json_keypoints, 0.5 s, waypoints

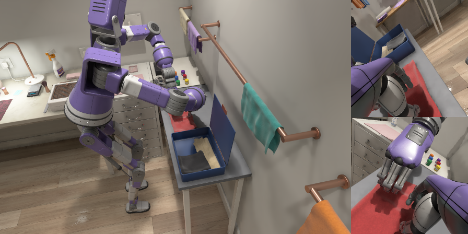R 432 13 782, -9 0 -100, -10 100 1, 36, tips 15 21 125, 21 72 126, 4 72 126, -12 73 122. L 350 67 781, 3 1 -100, -10 99 0, 37, tips 15 -21 124, 21 -72 125, 4 -73 125, -12 -73 122. Base. Camera 232 -1134 1757, 8 75 -65, 99 -16 -6
{"right": {"points": [443.0, 13.2, 901.6, 434.6, -14.6, 781.8, 429.2, 41.2, 782.4], "thumb": [15.1, 21.3, 124.5], "index": [20.9, 72.5, 125.8], "middle": [3.7, 72.3, 125.7], "ring": [-12.4, 72.9, 121.6]}, "left": {"points": [347.0, 66.3, 901.4, 347.1, 95.0, 781.5, 352.9, 38.7, 781.4], "thumb": [15.2, -20.9, 124.0], "index": [20.8, -72.3, 125.4], "middle": [4.2, -72.5, 125.0], "ring": [-12.3, -72.8, 121.6]}, "base": [0.0, 0.0, 0.000]}

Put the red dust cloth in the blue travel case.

{"right": {"points": [441.4, 38.4, 874.4, 433.4, 10.5, 754.6, 428.1, 66.7, 755.1], "thumb": [15.0, 21.0, 124.7], "middle": [3.9, 71.6, 125.6], "ring": [-12.4, 73.1, 121.6]}, "left": {"points": [347.0, 34.2, 874.2, 347.4, 62.6, 754.2, 353.3, 6.4, 754.2], "ring": [-12.5, -72.3, 122.1]}, "base": [0.0, -0.2, 0.000]}
